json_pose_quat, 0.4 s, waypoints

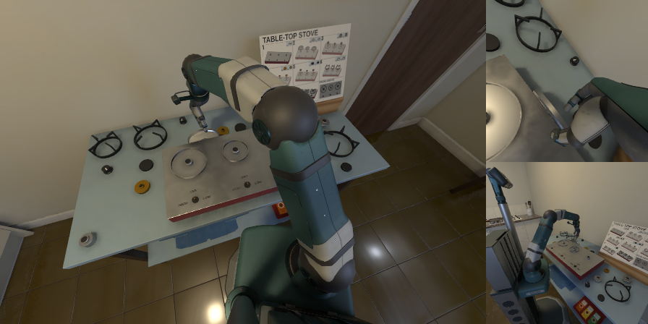R 478 411 151, -33 -24 -91, 72 57 -41, 24, tips 15 20 124, 16 74 125, 6 43 74. Base. Camera 9 183 658, 54 8 -84, 14 -99 0
{"arm": {"position": [0.478, 0.411, 0.151], "rotation": [0.101, -0.428, -0.879, 0.184], "gripper": 0.024, "thumb": [0.015, 0.020, 0.124], "index": [0.016, 0.074, 0.125], "middle": [0.006, 0.043, 0.074]}, "base": [0.000, 0.000, 0.000]}

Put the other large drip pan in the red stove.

{"arm": {"position": [0.487, 0.431, 0.162], "rotation": [0.175, -0.509, -0.794, 0.281], "index": [0.015, 0.074, 0.125], "middle": [0.006, 0.043, 0.075]}}
